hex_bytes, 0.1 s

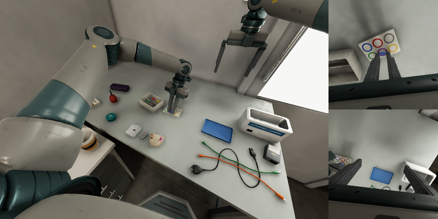R 328 259 515, 0 100 0, 95 0 -31, 128. L 41 492 471, -18 96 -21, 76 0 -65, 20. Camera 1317, 0 71 70, 100 0 0

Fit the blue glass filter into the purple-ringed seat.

8008008008008008000007F1804809800800800DBE
